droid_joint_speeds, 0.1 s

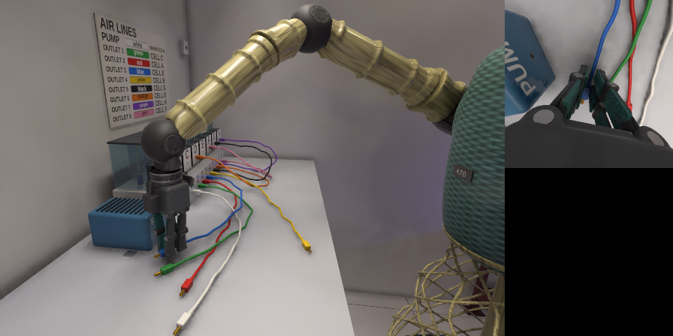R joints 118 -2 35 73 -37 -56 -9, 867 79 36, 1 0 -100, -78 63 -1, 13. Torso joints 528. Base. Camera 689 629 379, 0 -96 -29, -100 0 1

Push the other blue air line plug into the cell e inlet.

[0.27, 0.18, 0.00, 0.18, 0.05, -0.11, 0.14, 0.94, -0.003, 0.000, 0.000, 0.00]
